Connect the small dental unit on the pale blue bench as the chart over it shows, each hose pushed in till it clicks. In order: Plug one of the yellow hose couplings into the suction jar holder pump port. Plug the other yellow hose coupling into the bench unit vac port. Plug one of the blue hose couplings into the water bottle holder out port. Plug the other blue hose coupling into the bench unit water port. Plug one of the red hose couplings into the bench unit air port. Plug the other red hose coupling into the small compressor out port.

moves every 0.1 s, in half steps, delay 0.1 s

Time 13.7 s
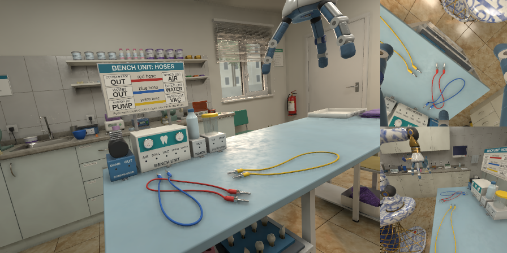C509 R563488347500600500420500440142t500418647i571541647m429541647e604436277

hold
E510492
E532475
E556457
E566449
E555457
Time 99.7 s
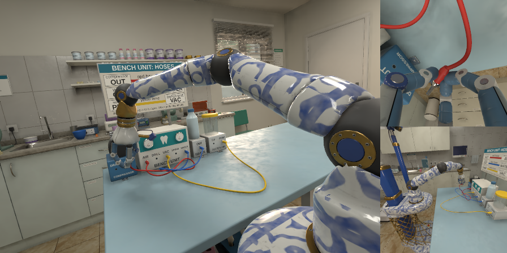C509 R434552400477597512453500412005t500484646i506506642m497506643e527482374

R510508503496560498500t500537472i467478464m533476459
R508510506499558497500
R504512511499552497500e476506490
R494524526499538497500
R485536544500524500500t500535474i469479467m532477462
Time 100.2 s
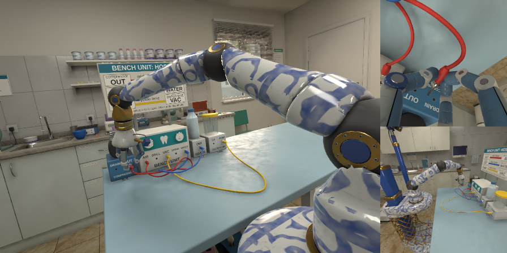C509 R436555403487597519416499446005t500484645i506506642m497506643e523479369

R479536546500514500500t500531480i473482475m527480471
R480528539500508500500t500533478i471481472m529479467
R486516522t500536474i468479466m532477461
Rt500537472i467478463m533476458
Rt500535474i469479467m532477462
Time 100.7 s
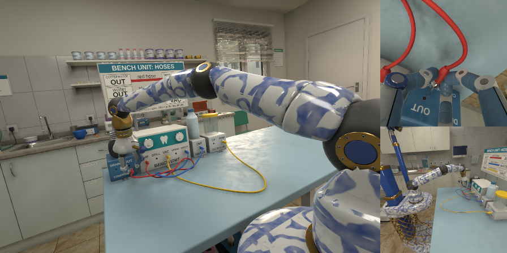C509 R432563412490598519411500455005t500484645i506506642m497506643e514490370

Rt500531480i473482475m527480471
R499498502500502500500t500528483i476484479m524481475
R495496511498504499500
R489496517496506498500
R487498521496504498500
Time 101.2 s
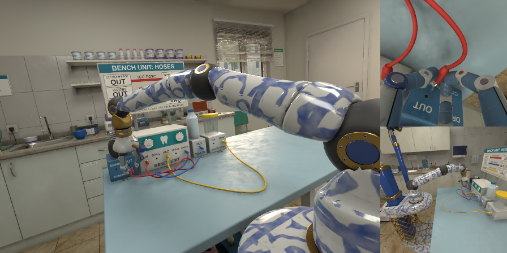C509 R432562413490598519410499456005t500484646i506506642m497506644e513491370

R489496517
R494498512505500503500
R495498509514500507500
R497498510520500510500
R495498509520500510500t500532479i473482474m528480470
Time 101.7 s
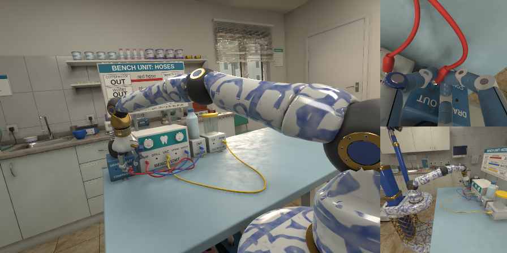C509 R429562417489597522409499458005t500484646i506506642m497506644e510493369

R494496512t500535475i470480469m531478464
R492496516504500504500t500537472i467478464m533476459
R494498512
Rt500537472
hold
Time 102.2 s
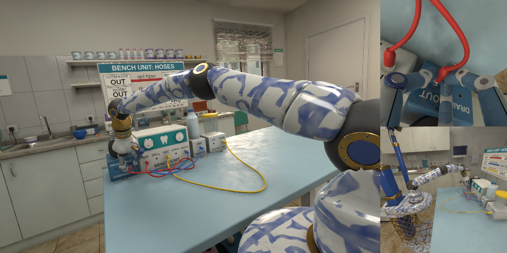C509 R428562419484594530409499458005t500484646i506506642m497507643e512490369

hold
R498498504t500529481i473482475m527480471
R499498502t500511495i489493493m511492492
R502498501500498504500t500499500i500500501m499500500
R503496499495498509500t500499500i501500500m499501500
R512498490492496516500t500499500i501501500m499501500
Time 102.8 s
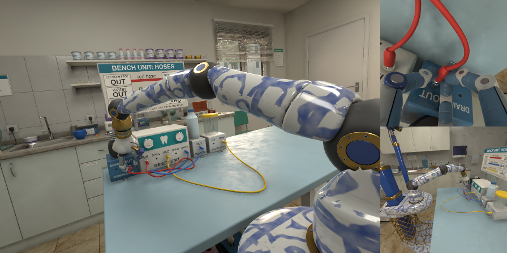C509 R428561419483594530410497457007t500483646i507507643m496507644e513489369

R520498474488494523500t500499499i501500499m500501499e574472531
R524496465486494527500e583474531
R520498465486496527500t500499499
R504500470491496518500t500499500i505500502m494502501
R489498481t500500501i509501504m492502502
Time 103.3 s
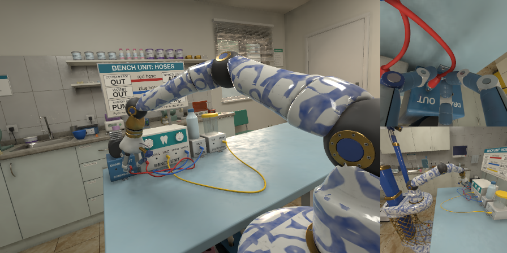C509 R432561413463591521414476455011t500481645i507508642m493508644e530483375

R486500493i510502505m491502502
R491500500498500499500t500500501i506502503
R495500509i502501501m496500501
R492500516
R490500520
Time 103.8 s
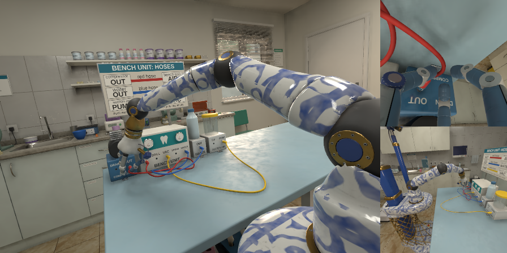C509 R430560411461590518415472455023t500480646i517510647m484510646e530484376

R489498521t500499501
R486498527t500498501
R485500530
R487500529t500497502
hold
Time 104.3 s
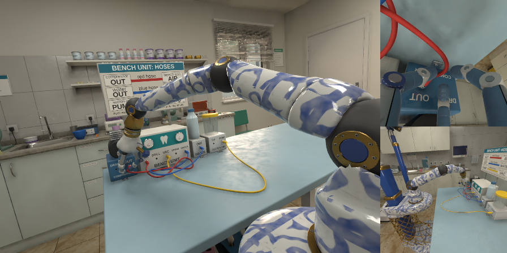C509 R427560414461591518415472456023t500481646i517510646m483510647e526487376

Rt500497502
hold
hold
R503502499
R509498487t500497501
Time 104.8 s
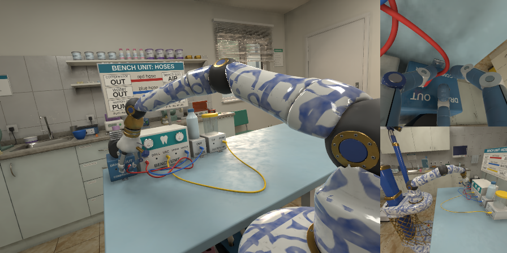C509 R427560415461591518415472456023t500481646i517510646m483510647e526488376

R511478483
R512456481501498498500t500495501i502502500m498501500
R516442468503498486500t500493499i507504500m493504500
R522442457504498470500t500489499i512507500m488507500
R528446454505500462500t500487499i514508500m486508500e467468463
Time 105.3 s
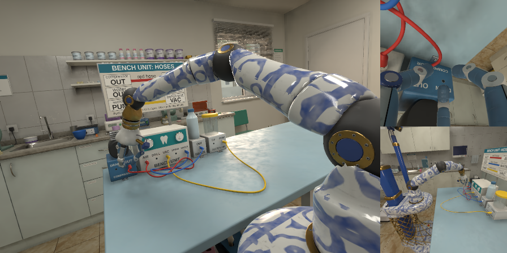C509 R431551409467592520414479454033t500473647i521512646m479512646e529479373

R540450462506500462500
R565462481504498475500
R594474500502500487500
R616482518
R623490526499500497500e602460498
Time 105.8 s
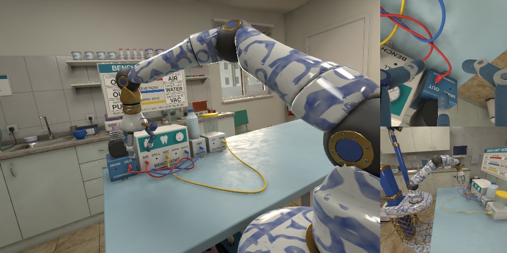C509 R449541403487596523412499453059t500462647i533519646m467519647e532468366

R626492530e604466494
R630492532e599468485
R628492531e593472480
R628494531e590478476
R628494531e586484472
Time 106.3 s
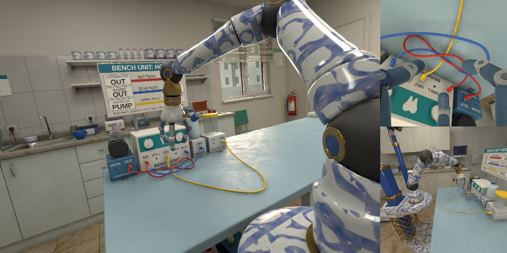C509 R479538411487596524412499453060t500462647i533519646m467519647e559458362

R628492531497500496500e582490470
R626492530e578494470
R625492532e575498471
R625492532
R625492532
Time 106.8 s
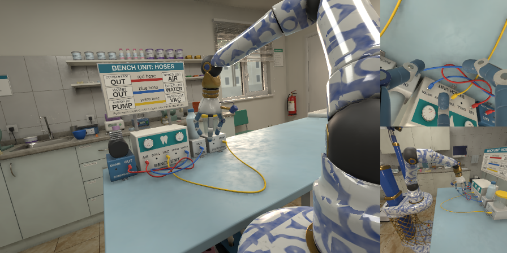C509 R513536419487596523412500453060t500462647i533519646m467519647e581455354

R624492529
R624492529e564518476
R622492530
R615494529
R589494523498500499500
